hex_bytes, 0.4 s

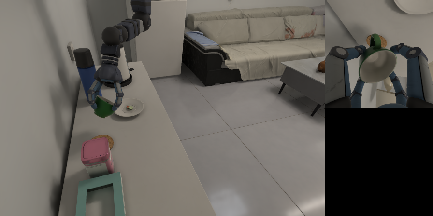R -206 389 511, -10 83 -55, 82 -24 -52, 79, tips 0 -50 146, 47 -1 146, 0 44 146, -48 -1 146. Base. Camera 522, 1 61 79, 100 -1 0

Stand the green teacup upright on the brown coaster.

71583A8A281786BBB6926800800800800800800800800800800800800800800800
